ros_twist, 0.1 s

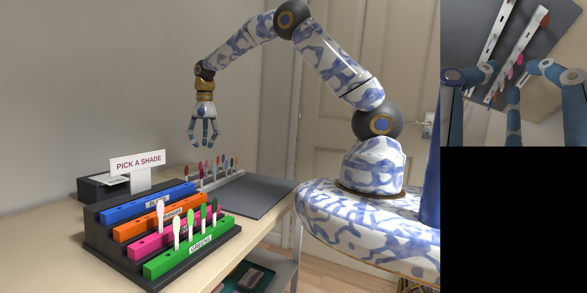R 583 8 166, 0 1 -100, 100 0 0, 36, tips 0 -26 147, 22 13 146, -22 13 146. Base. Camera 28 758 325, 53 -83 -18, -84 -55 3

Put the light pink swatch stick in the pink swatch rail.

twist: {linear: {x: 0.051, y: -0.119, z: -0.107}, angular: {x: 0.00, y: 0.00, z: 0.00}}
gripper: {position: 0.035}
thumb: {thumb_x: 0.000, thumb_y: 0.000, thumb_z: 0.000}
index: {index_x: 0.000, index_y: 0.000, index_z: 0.000}
middle: {middle_x: 0.000, middle_y: 0.000, middle_z: 0.000}
cmd_vel: {linear: {x: 0.000, y: 0.000}, angular: {z: 0.00}}
